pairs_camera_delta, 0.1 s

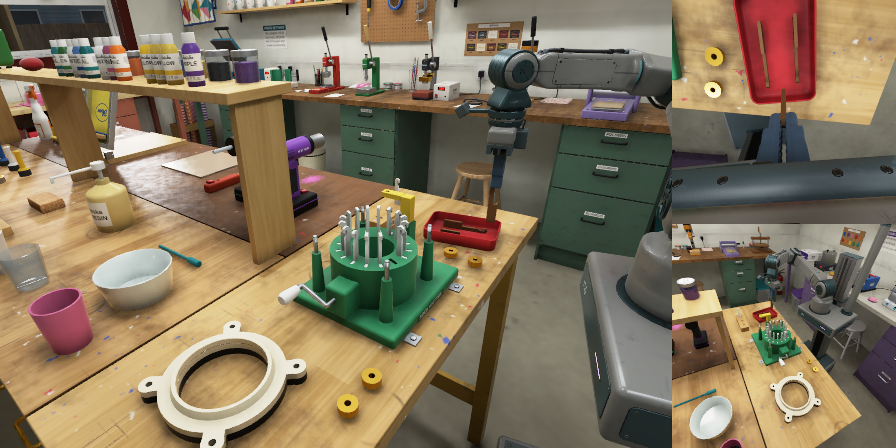R 343 -91 841, 5 89 45, 46 -42 79, 4. Camera 1312, -4 -89 -44

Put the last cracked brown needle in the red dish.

position x=-1 y=+9 z=+4 rotation rx=+0.0 ry=+0.0 rz=+0.0 grip=+3
